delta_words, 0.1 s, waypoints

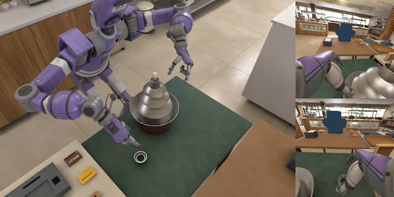R -74 810 516, 45 86 26, 49 1 -87, 49, tips 15 3 124, 15 90 125, 6 43 74, -10 40 66. L 137 716 795, -41 77 -49, -76 0 64, 53, tips 15 0 125, 15 -93 126, 6 -44 74, -10 -40 66. Base. Camera 977, -1 74 67, 100 1 0

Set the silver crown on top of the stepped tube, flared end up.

R left 8 down 43 near 30 tipnear 1 cw 5 tipleft 2 close 1t500500500i500500500m500500500r500500500 L right 0 open 1t500501500i500500500m500500500r500500500 B500499500
